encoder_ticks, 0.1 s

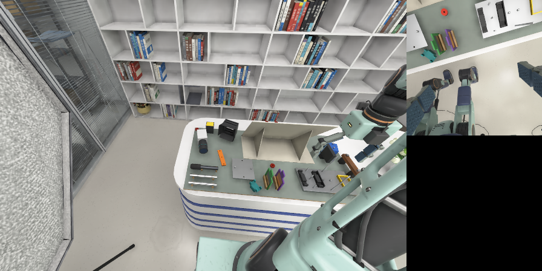R joints 47 14 9 105 -2 61 -38, 370 -283 344, 0 0 -100, 0 -100 0, 138. Torso joints 385. Base. Camera 0 143 788, 69 7 -72, 11 -99 0
2584,2209,2145,3246,2020,2739,1620,138,385,0,0,2048

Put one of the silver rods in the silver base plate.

2585,2210,2145,3245,2021,2740,1618,138,385,11,25,2051
